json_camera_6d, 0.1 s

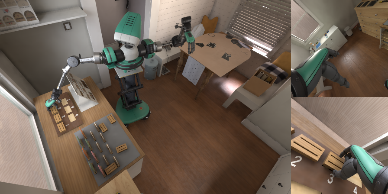R -920 125 1384, -13 65 75, -79 39 -47, 30, tips 15 15 124, 15 75 126, 6 45 63, -11 43 56, -22 42 51. L 348 -417 1206, -6 61 79, -45 -73 52, 96, tips 15 12 123, 21 -106 124, 4 -106 125, -13 -107 122, -28 -104 102. Base. Camera 1268, 6 -61 -79
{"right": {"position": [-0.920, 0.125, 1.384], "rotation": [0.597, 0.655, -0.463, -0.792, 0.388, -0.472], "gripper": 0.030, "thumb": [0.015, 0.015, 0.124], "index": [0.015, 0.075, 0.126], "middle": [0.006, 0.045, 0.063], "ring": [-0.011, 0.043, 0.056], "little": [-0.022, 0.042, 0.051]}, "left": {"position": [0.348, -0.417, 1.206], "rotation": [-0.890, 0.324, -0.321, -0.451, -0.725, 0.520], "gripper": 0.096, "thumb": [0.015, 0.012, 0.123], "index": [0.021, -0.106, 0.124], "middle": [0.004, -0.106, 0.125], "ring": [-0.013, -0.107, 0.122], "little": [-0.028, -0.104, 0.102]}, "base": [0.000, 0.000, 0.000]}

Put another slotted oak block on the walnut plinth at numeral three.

{"right": {"position": [-0.921, 0.123, 1.386], "rotation": [0.597, 0.656, -0.463, -0.792, 0.387, -0.472], "gripper": 0.015, "thumb": [0.016, 0.028, 0.122], "index": [0.016, 0.063, 0.123], "middle": [0.006, 0.045, 0.063], "ring": [-0.010, 0.043, 0.056], "little": [-0.022, 0.042, 0.050]}, "left": {"position": [0.348, -0.417, 1.206], "rotation": [-0.890, 0.324, -0.321, -0.451, -0.725, 0.520], "gripper": 0.096, "thumb": [0.015, 0.012, 0.123], "index": [0.021, -0.106, 0.124], "middle": [0.004, -0.106, 0.125], "ring": [-0.013, -0.107, 0.122], "little": [-0.028, -0.104, 0.102]}, "base": [0.000, 0.000, 0.000]}
